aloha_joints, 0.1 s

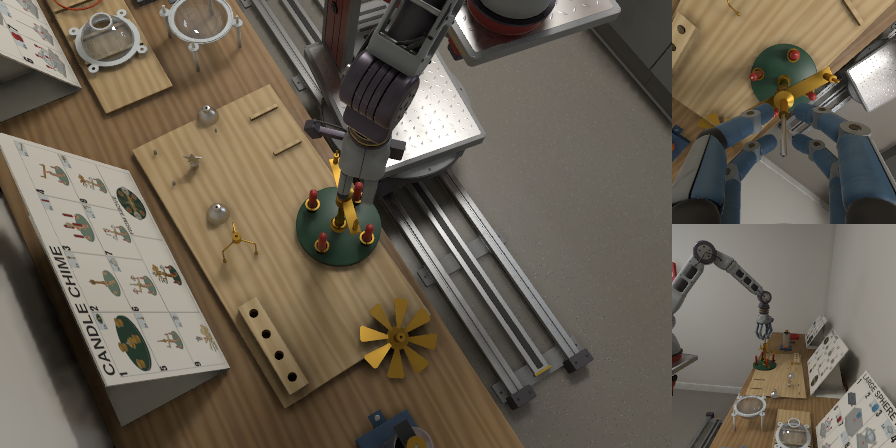R joints 58 29 102 0 50 158, 532 -465 207, 0 0 -100, -81 58 0, 19, tips 19 -17 147, 18 18 147, -18 16 146, -18 -16 146. Torso joints 496. Base. Camera 928 -747 1143, -34 22 -92, 39 92 7
[1.005, 0.498, 1.773, 0.003, 0.870, 2.753, 0.15, 0.019, -0.017, 0.147, 0.018, 0.018, 0.147, -0.018, 0.016, 0.146, -0.018, -0.016, 0.146, 0.496, 0.000, 0.000, 0.000]

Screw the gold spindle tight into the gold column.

[1.015, 0.485, 1.791, 0.004, 0.865, 2.281, 0.15, 0.019, -0.018, 0.146, 0.018, 0.018, 0.146, -0.018, 0.016, 0.146, -0.018, -0.016, 0.146, 0.496, 0.000, 0.000, 0.000]
